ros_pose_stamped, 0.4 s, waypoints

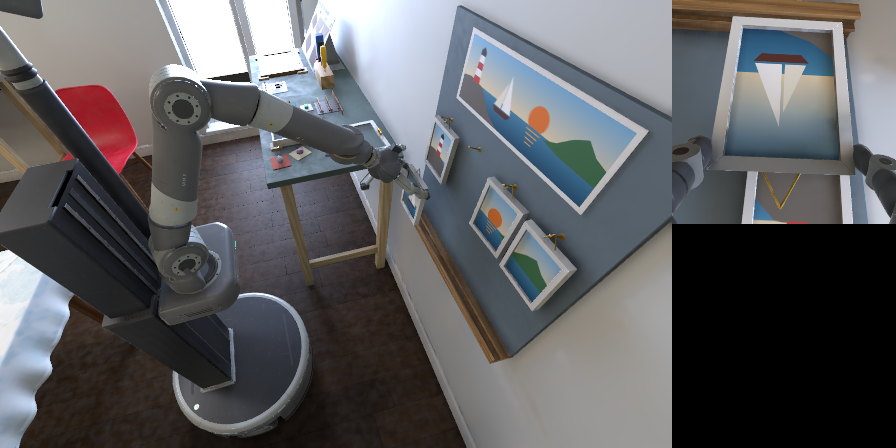R 762 82 977, 78 -3 -63, 4 100 0, 119, tips 0 -74 176, 30 124 157, 0 69 179, -30 124 157. Base. Camera 365 -574 1631, 13 64 -76, 96 -27 -6
pose: {position: {x: 0.7624, y: 0.0823, z: 0.9773}, orientation: {x: 0.015, y: 0.903, z: -0.009, w: 0.430}}
gripper: {position: 0.1190}
thumb: {thumb_x: 0.0000, thumb_y: -0.0738, thumb_z: 0.1758}
index: {index_x: 0.0303, index_y: 0.1242, index_z: 0.1571}
middle: {middle_x: 0.0000, middle_y: 0.0685, middle_z: 0.1792}
ring: {ring_x: -0.0303, ring_y: 0.1242, ring_z: 0.1571}
base: {forward: 0.0000, left: 0.0000, turn_left: 0.000}

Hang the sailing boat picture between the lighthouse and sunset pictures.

pose: {position: {x: 0.7708, y: -0.0051, z: 1.0975}, orientation: {x: 0.017, y: 0.920, z: -0.008, w: 0.391}}
gripper: {position: 0.1042}
thumb: {thumb_x: 0.0000, thumb_y: -0.0579, thumb_z: 0.1776}
index: {index_x: 0.0303, index_y: 0.1243, index_z: 0.1568}
middle: {middle_x: 0.0000, middle_y: 0.0476, middle_z: 0.1800}
ring: {ring_x: -0.0303, ring_y: 0.1243, ring_z: 0.1568}
base: {forward: -0.0001, left: 0.0000, turn_left: 0.000}
